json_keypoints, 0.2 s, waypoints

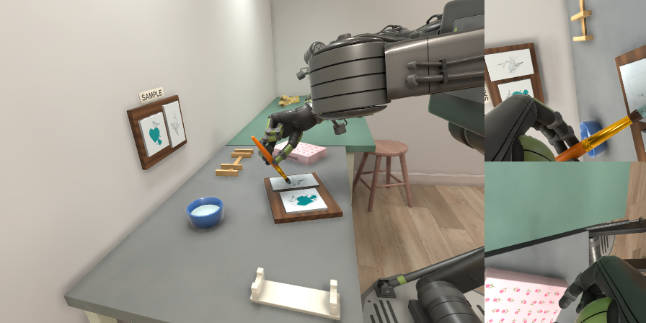R 362 -342 119, 50 64 -59, -71 -8 -70, 8, tips 15 30 125, 16 63 125, 7 44 75, -10 40 66, -22 39 59. L 476 -3 110, 42 70 -57, -85 52 0, 8, tips 15 -34 125, 24 -56 125, 6 -57 125, -10 -43 56, -22 -42 51. Base. Camera 433 568 341, 18 -91 -38, -98 -15 -11
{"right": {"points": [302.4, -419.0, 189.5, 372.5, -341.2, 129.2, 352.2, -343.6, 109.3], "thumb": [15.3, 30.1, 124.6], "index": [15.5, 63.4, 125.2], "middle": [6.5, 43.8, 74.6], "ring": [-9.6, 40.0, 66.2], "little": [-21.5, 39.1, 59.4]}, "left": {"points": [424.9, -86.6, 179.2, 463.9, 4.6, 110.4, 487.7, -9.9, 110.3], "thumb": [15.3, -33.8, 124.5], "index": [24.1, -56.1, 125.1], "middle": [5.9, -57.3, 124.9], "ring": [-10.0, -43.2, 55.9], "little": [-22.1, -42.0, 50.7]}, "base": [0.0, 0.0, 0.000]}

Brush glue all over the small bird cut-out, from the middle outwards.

{"right": {"points": [301.1, -418.1, 189.4, 372.4, -341.2, 129.5, 352.1, -343.1, 109.6], "thumb": [15.2, 30.5, 124.3], "index": [15.6, 63.8, 125.7], "middle": [6.5, 43.7, 74.6], "ring": [-9.6, 40.1, 65.4], "little": [-21.4, 39.1, 59.5]}, "left": {"points": [429.2, -80.9, 189.3, 471.4, 8.3, 120.3, 488.6, -2.1, 120.3], "thumb": [18.1, -50.6, 118.5], "index": [22.0, -46.5, 121.4], "middle": [5.8, -51.1, 122.2], "ring": [-10.2, -43.0, 55.8], "little": [-21.7, -42.1, 50.7]}, "base": [-0.3, -0.3, 0.000]}
